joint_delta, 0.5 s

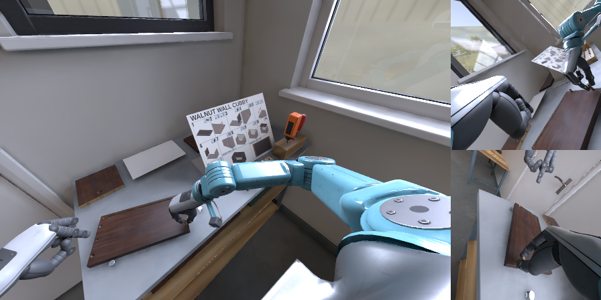R joints 55 44 -64 126 46 -64 24, 431 -79 821, 0 5 -100, 64 76 4, 0, tips 15 38 125, 18 62 127, 6 44 67. L joints 75 72 -84 136 13 -22 62, 466 131 938, 40 -40 -82, -58 58 -57, 0, tips 21 -44 80, 17 -48 125, 6 -43 74. Torso joints 235. Base. Head -35 39. Camera 168 -49 1300, 63 -45 -63, -58 -82 0

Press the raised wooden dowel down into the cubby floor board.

R500500500500500500500508t500493500i498502499m500500507 Lt501499501i500500500m500500500
